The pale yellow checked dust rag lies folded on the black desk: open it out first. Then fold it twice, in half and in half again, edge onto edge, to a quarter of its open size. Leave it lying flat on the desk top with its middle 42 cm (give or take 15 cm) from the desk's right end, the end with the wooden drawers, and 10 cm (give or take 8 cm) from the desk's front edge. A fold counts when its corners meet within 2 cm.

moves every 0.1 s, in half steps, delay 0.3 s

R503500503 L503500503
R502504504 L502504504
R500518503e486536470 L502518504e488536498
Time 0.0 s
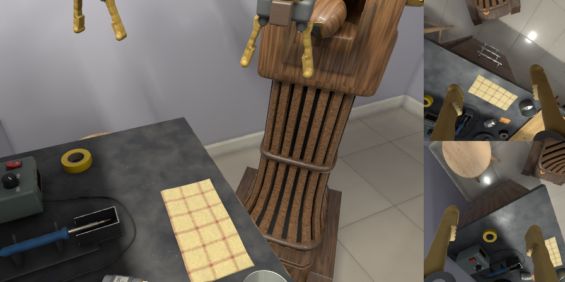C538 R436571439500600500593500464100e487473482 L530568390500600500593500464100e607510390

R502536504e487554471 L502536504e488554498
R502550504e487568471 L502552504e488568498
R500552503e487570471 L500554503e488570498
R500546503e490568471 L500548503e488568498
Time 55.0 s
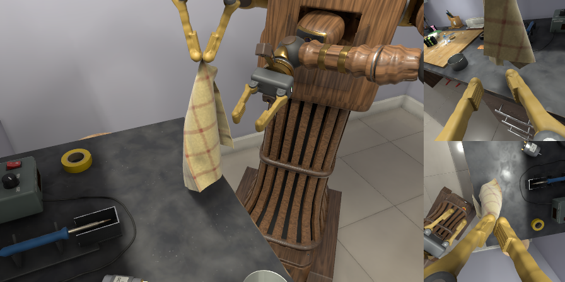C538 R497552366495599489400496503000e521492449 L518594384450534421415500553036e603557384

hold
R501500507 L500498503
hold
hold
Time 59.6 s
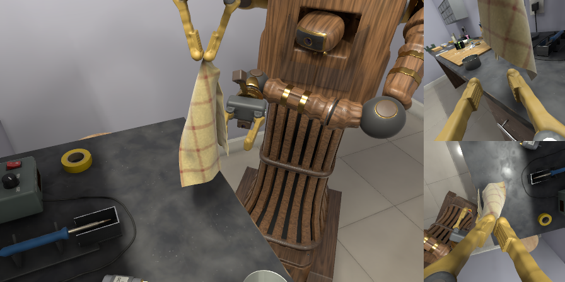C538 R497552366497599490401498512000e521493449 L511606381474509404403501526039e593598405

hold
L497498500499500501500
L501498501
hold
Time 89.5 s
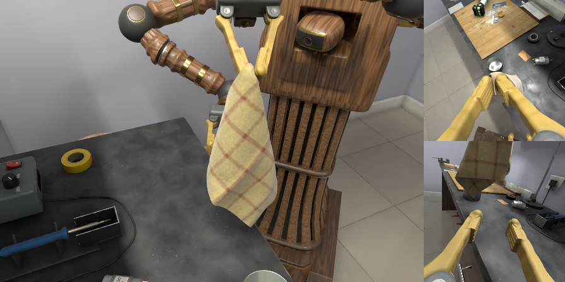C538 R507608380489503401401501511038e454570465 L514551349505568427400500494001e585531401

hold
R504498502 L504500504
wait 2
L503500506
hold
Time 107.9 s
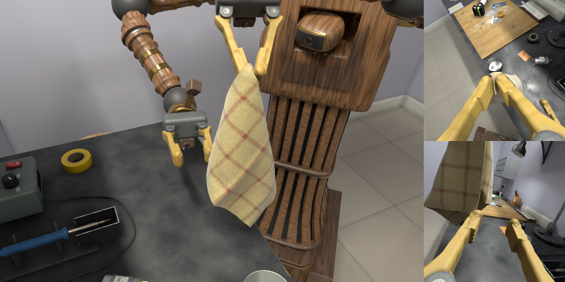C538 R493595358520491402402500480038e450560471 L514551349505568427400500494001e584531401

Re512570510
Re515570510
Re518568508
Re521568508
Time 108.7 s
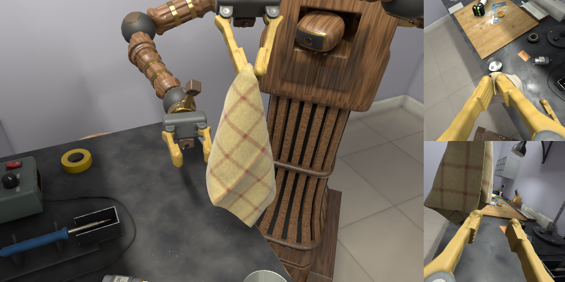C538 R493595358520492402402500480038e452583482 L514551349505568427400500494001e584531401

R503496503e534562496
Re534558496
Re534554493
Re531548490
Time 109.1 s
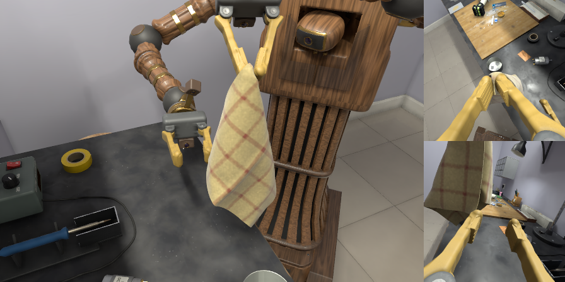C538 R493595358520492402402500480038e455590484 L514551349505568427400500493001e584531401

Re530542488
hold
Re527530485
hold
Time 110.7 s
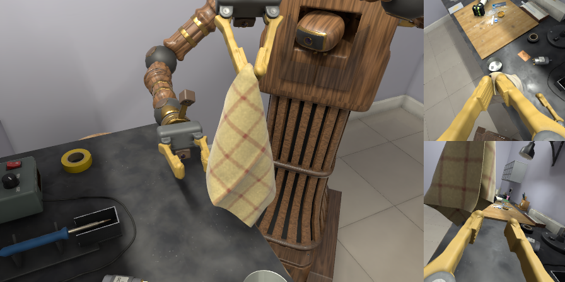C538 R494598353532489406405500468034e465605483 L514551349505568427400500494001e584531401

R518484467492486497500
R515474478489490494500
R510466490486494491500
R504462499483496491500
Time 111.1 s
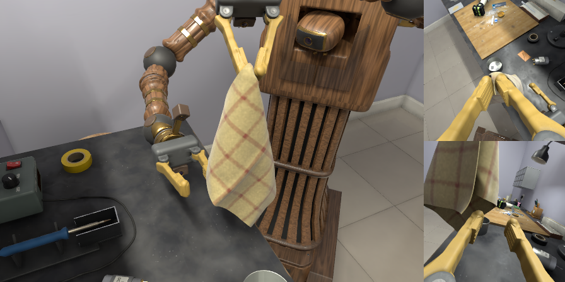C538 R497598344544484412411500455034e466600470 L514551349505568427400500494001e584531401

R499462501483498491500
R490466501486500494500
R482474501490500495500e510488469
R473480500e501478469
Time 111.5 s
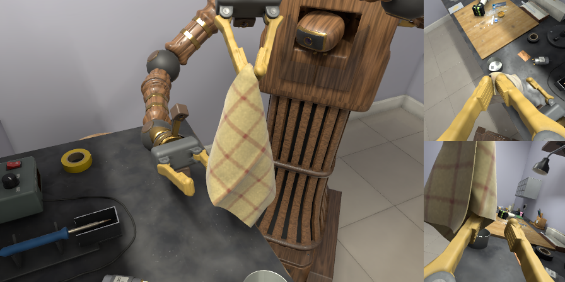C538 R498593342546475415412500452034e468601467 L514551349505568427400500493001e584531401

R467486500
R466486499
R467490500
R467488500
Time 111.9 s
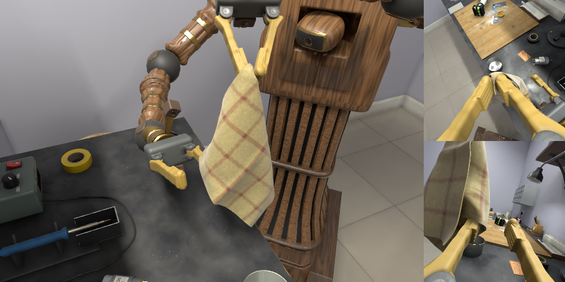C538 R494589342546469417412500452034e469601466 L514551349505568427400500493001e584532401

R474492502
hold
R497496503
hold
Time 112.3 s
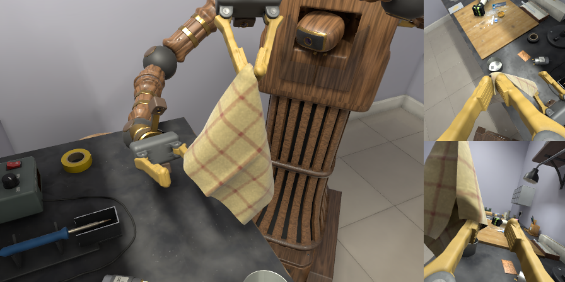C538 R488587341546469417412500452034e467597465 L514551349505568427400500494001e584532401

hold
hold
hold
hold
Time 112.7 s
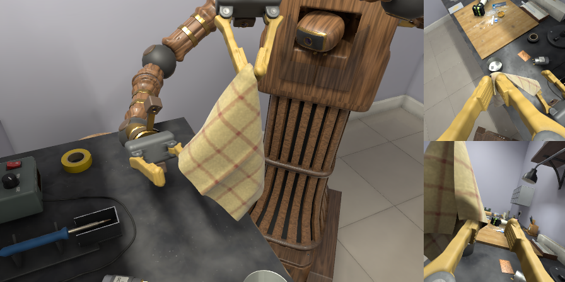C538 R487587341546469417412499452034e466596465 L514551349505568427400500493001e584532401

hold
hold
hold
hold
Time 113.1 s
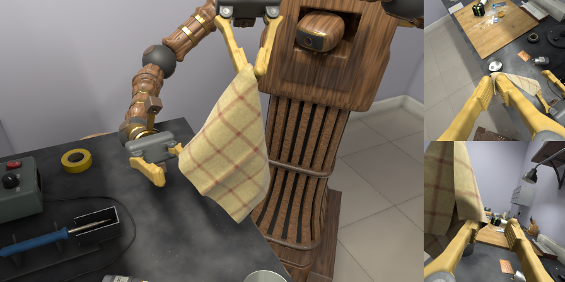C538 R487587341546469417412500452034e466596465 L514551349505568427400500493001e584532401

hold
hold
hold
hold
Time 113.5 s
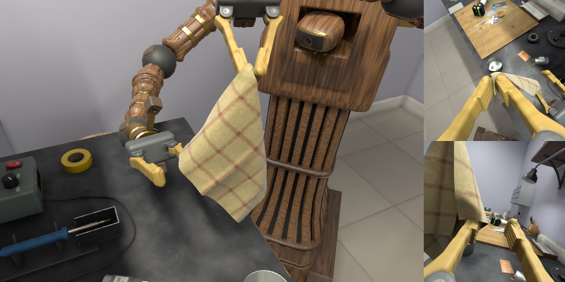C538 R487587341546469417412500452034e466596465 L514551349505568427400500493001e584532401

hold
R497494508500508500500
R492490512501516499500
R487488518501528499500e507520513
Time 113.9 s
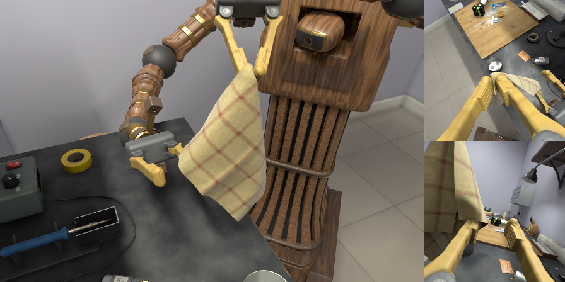C538 R487587341546469417412500452034e466596465 L514551349505568427400500493001e584532401

R484486521503534500500
R482486519501532501500
R485488516501526501500
R492492512500516500500
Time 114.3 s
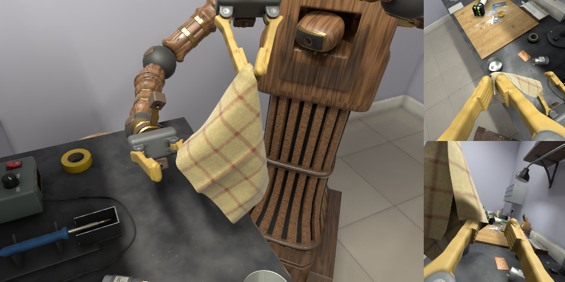C538 R485585343534470411406500465034e466600470 L514551349505568427400500493001e584532401

R497496508
hold
hold
hold
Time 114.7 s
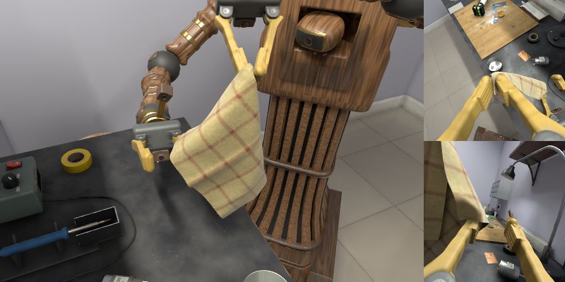C538 R483584344523471407403500476034e468604473 L514551349505568427400500493001e584532401

hold
hold
hold
hold
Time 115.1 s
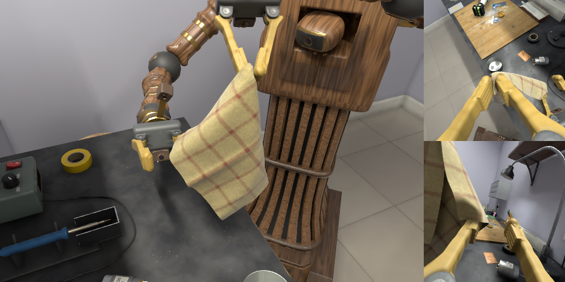C538 R483584344523471407403500476034e468605474 L514551349505568427400500493001e584532401

hold
hold
hold
hold
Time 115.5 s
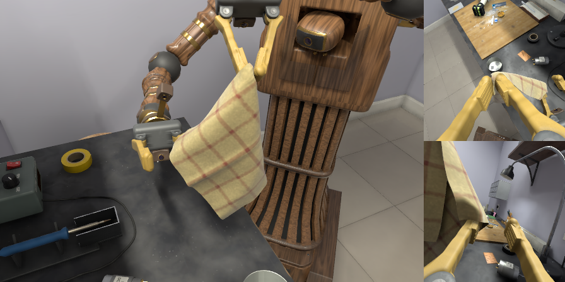C538 R483584344523471407403500476034e468605474 L514551349505568427400500493001e584532401

hold
hold
R504498504500500500466
R507498504
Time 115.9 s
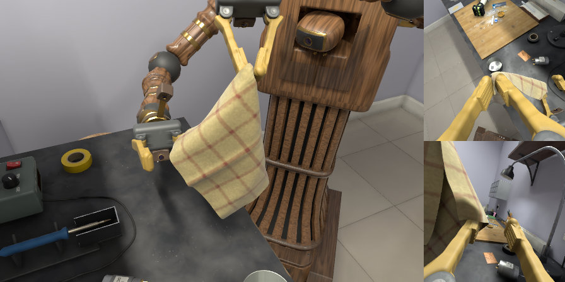C538 R483584344523471407403500476034e468605474 L514551349505568427400500493001e584532401

R511498506
R514498506
hold
hold
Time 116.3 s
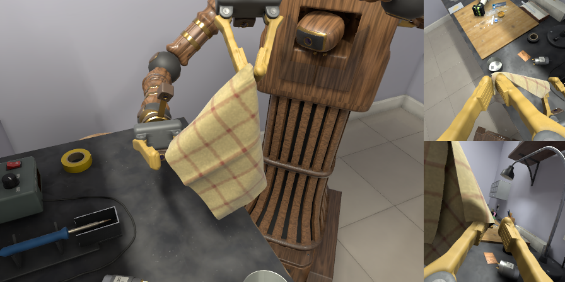C538 R483584345523471407403500476001e469605474 L514551349505568427400500493001e584532401

hold
hold
hold
hold
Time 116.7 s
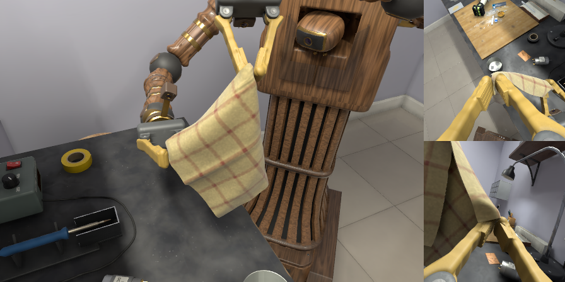C538 R484584345523471407403500476001e469606474 L514551349505568427400500493001e584532401

hold
hold
hold
hold
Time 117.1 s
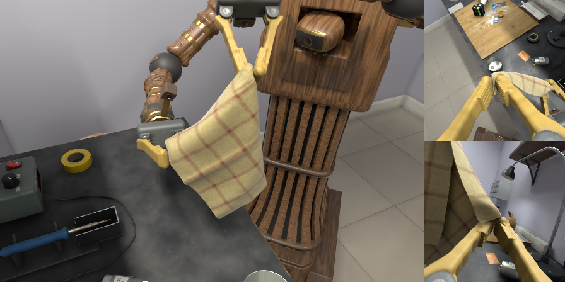C538 R484584345523471407403500476001e469606474 L514551349505568427400500493001e584532401

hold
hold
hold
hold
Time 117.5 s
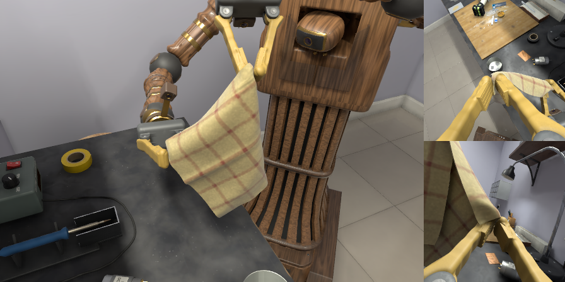C538 R484584345523471407403500476001e469606474 L514551349505568427400500493001e584532401

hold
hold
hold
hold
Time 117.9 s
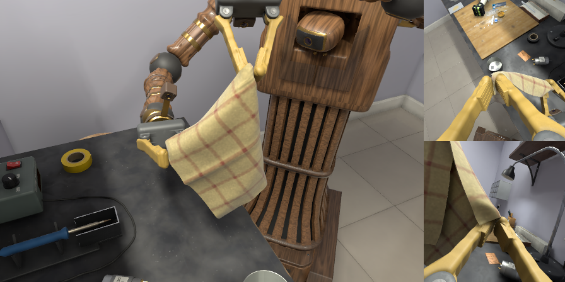C538 R484584345523471407403500476001e469606474 L514551349505568427400500493001e584532401

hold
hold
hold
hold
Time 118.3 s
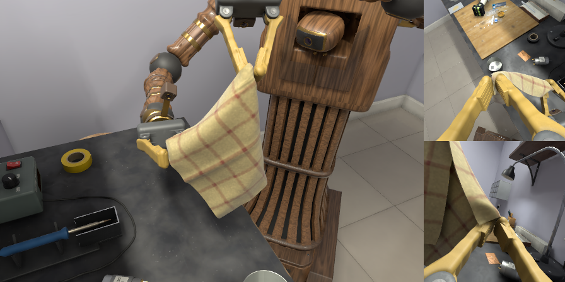C538 R484584345523471407403500476001e469606474 L514551349505568427400500493001e584532401

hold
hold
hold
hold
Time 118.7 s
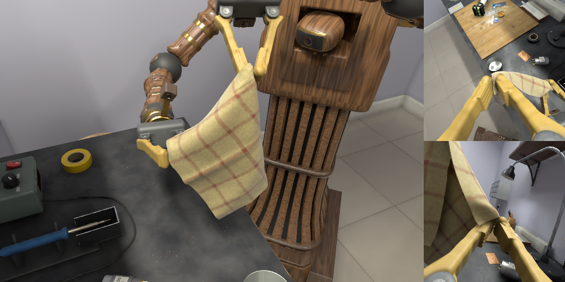C538 R484584345523471407403500476001e469606474 L514551349505568427400500493001e584532401

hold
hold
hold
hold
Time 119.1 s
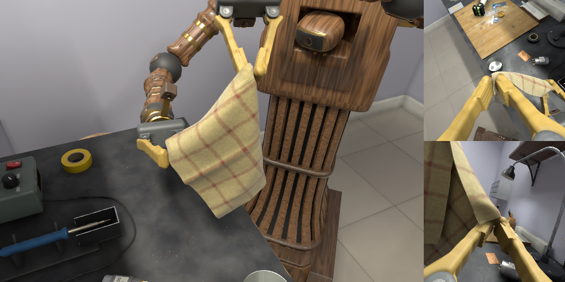C538 R484584345523471407403500476001e469606474 L514551349505568427400500493001e584532401

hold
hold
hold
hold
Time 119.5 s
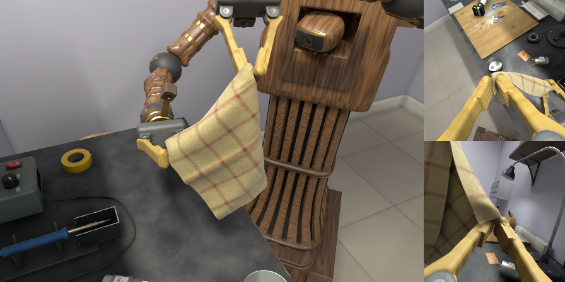C538 R484584345523471407403500476001e469606474 L514551349505568427400500493001e584532401

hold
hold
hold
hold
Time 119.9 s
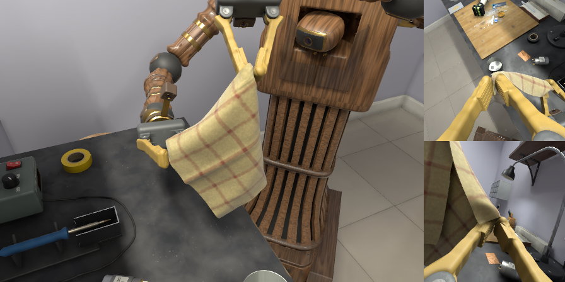C538 R484584345523471407403500476001e469606474 L514551349505568427400500493001e584532401

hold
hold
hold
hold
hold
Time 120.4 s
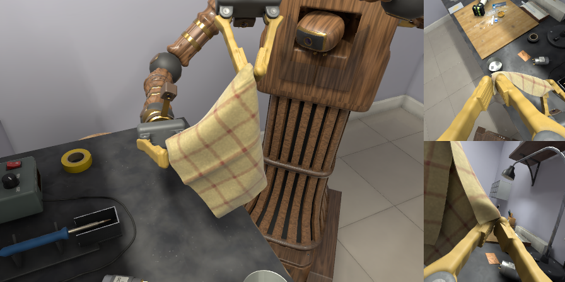C538 R484584345523471407403500476001e469606474 L514551349505568427400500493001e584532401

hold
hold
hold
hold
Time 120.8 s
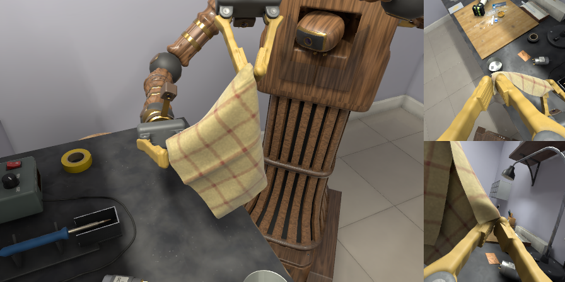C538 R484584345523471407403500476001e469606474 L514551349505568427400500493001e584532401

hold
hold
R503496503501498507500 L504500504500504500500
R501494501502496514500 L503500503500510500500
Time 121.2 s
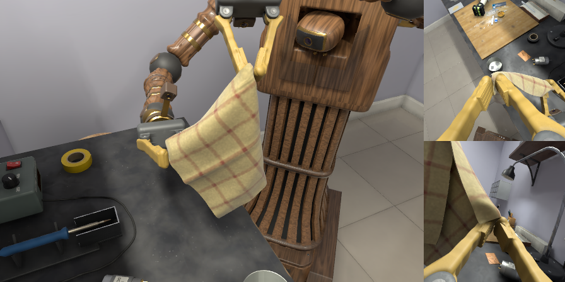C538 R484584345523471407403500476001e469606474 L514551349505568427400500493001e584532401

R499488499506494524500 L503500503500516500500
R497488497507492531500 L504498502501520499500
R494484497510490537500 L506496503501524499500
R494486497510488540500 L507496504503526500500
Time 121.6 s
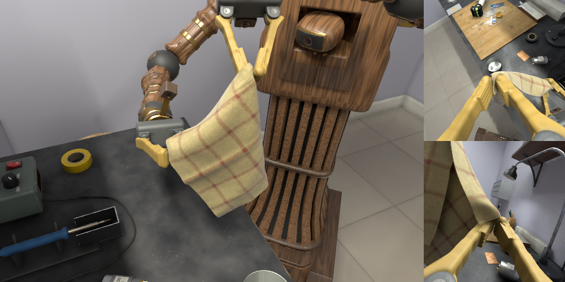C538 R485584345526473407403495475001e467604474 L513551349503568427400500497001e585532400

R493484496510488543500 L508498506503526500500
R493486496510488543500 L508500506503526500500
R493486496510488543500 L508502506501526499500
R494486497511486541500 L510504507501526499500
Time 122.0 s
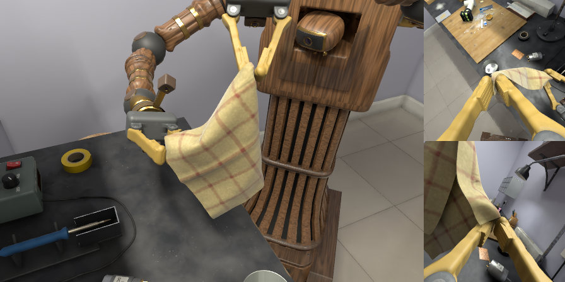C538 R484581343536485408408476468001e459591472 L514551349492569428401501511001e591532395

R493486496511488541500 L511506509501526499500
R493488496511488541500 L511508509501526499500
R495488494511488544500 L511510509503526500500
R495490494511488544500 L511512509503526500500
